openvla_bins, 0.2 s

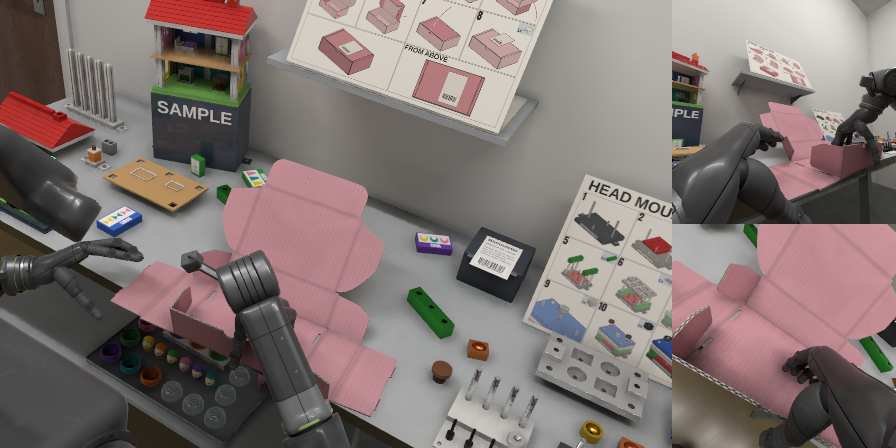R -140 199 1026, -25 84 47, 38 -36 85, 84, tips 15 -4 124, 21 94 126, 4 96 124, -12 89 122, -27 89 109. L -381 106 1079, 83 54 15, -53 84 -11, 96, tips 15 12 123, 21 -105 124, 4 -106 125, -13 -107 122, -27 -102 103. Base. Camera 793, 13 -81 -58

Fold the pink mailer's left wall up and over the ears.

128 128 128 128 128 128 215 128 128 128 128 128 128 128 128 128 128 128 128 128 128 128 135 125 141 135 119 122 255 128 128 128 128 128 128 128 128 128 128 128 128 128 128 128 128 128 128
